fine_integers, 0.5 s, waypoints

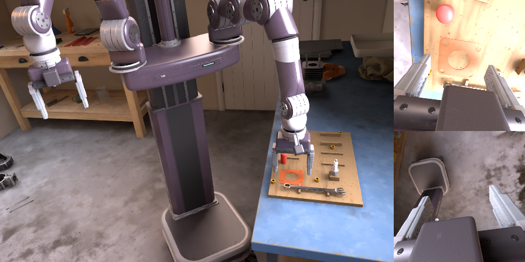R 302 -407 365, 0 0 -100, 0 -100 0, 94. L 488 177 47, 0 0 -100, 61 79 0, 90. Base. Camera 1156 -324 706, -82 26 -51, 37 92 -13
30162,-40700,36472,-31400,-3,33,9400,48836,17696,4735,-10119,-29717,7,9000,0,0,0

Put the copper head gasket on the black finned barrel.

30177,-40688,36475,-31407,-2,16,9400,48866,17584,3128,-10114,-29718,1,8000,-17,13,9
